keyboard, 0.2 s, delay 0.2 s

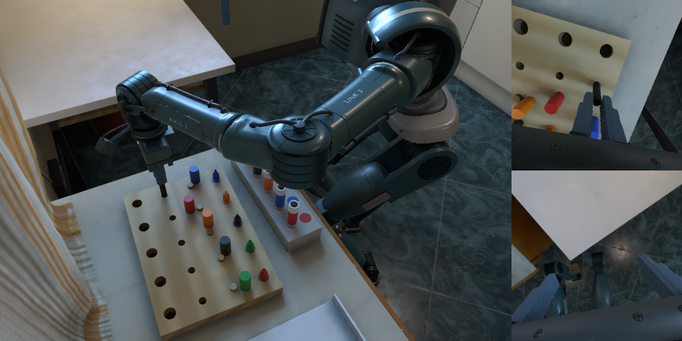R -74 505 1033, 0 100 0, -7 0 100, 110. L -193 639 572, 0 100 0, -43 0 90, 12. Base. Camera 727, 1 74 68, 100 -1 0

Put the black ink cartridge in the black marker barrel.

L> r17 x2
